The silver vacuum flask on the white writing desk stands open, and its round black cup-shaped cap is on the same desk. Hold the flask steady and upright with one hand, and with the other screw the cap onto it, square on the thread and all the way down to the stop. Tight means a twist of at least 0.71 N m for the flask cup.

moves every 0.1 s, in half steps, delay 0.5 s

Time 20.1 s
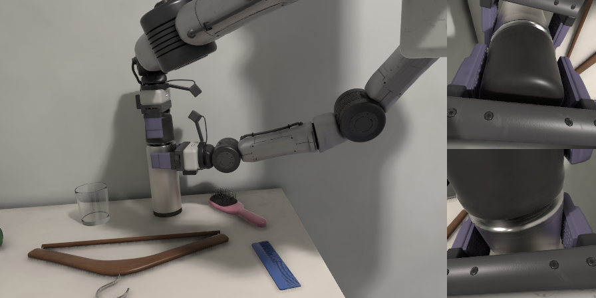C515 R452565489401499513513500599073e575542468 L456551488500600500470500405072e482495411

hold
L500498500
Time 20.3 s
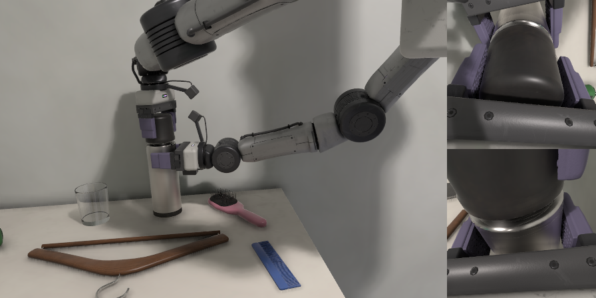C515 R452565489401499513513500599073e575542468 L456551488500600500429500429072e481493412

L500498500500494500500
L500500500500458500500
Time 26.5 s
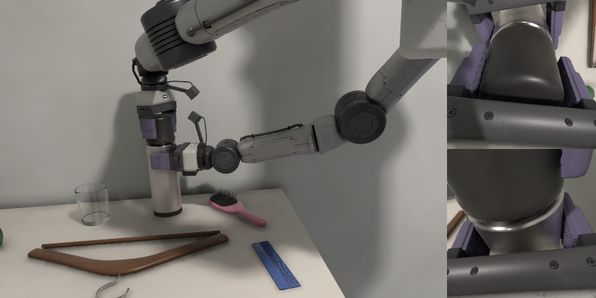C515 R452566489401500516516500599074e575543467 L456551488500600500449500414073e482494412

L502506498500544500500
L504506498500534500500
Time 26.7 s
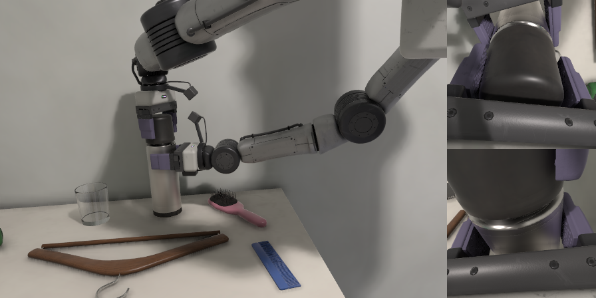C515 R452566489401500515515500599074e575543467 L456551488500600500443500418073e482494412

L500506498500516500500
R500500498500496500500
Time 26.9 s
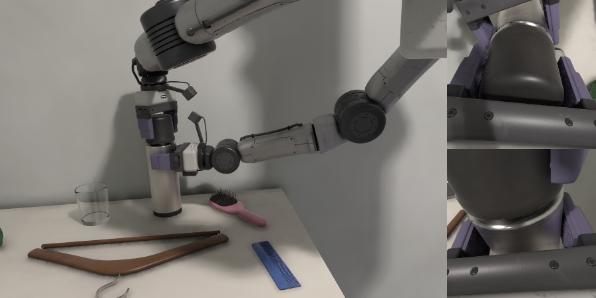C515 R452566489401500515515500599074e575543467 L456551488500600500438500422073e482494412

hold
hold
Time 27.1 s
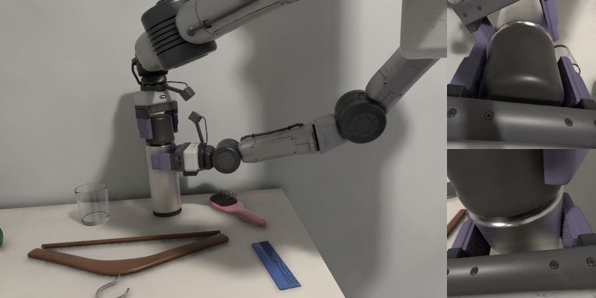C515 R453566489401500515515500599072e575543468 L456551488500600500429500430073e482494412

L500500500500500500500
hold
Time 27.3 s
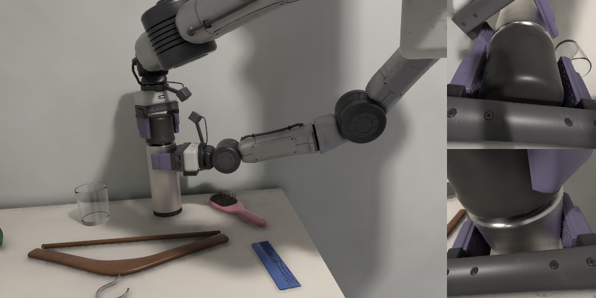C515 R452566489401500515515500599072e575543467 L456551488500600500423500436073e482494412

hold
hold
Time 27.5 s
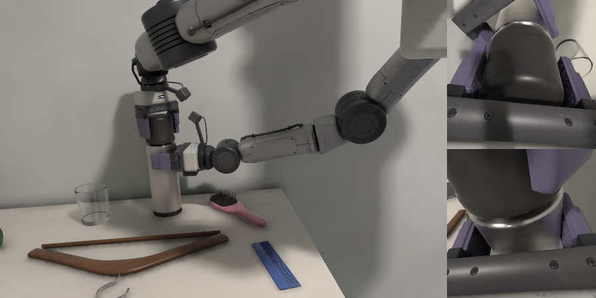C515 R452566489401500516516500599072e575543466 L456551488500600500423500436073e482494412

R500500498500496500522 L500500500500502500521
hold
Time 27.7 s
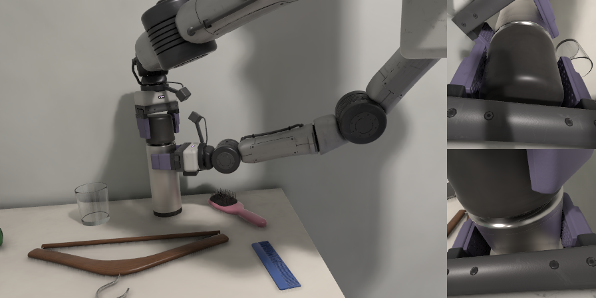C515 R452566489401500516516500599072e575543467 L456551488500600500423500436073e482494412

hold
hold
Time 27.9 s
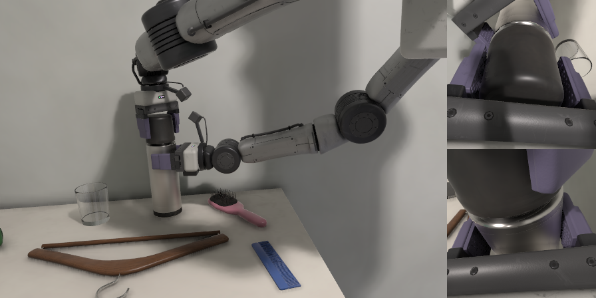C515 R452566489401500515515500599072e575543467 L456551488500600500424500435073e482494412

hold
hold
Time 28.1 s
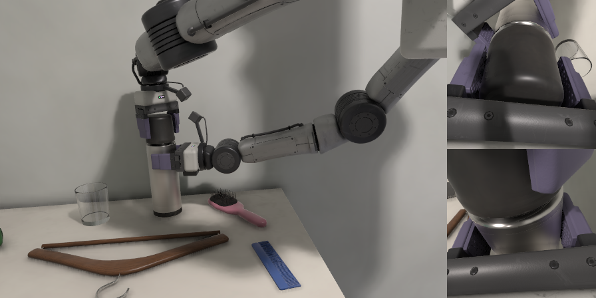C515 R452566489401500515515500599072e575543468 L456551488500600500424500435073e482494412

R500498500
R514498497 L500488498500506500500
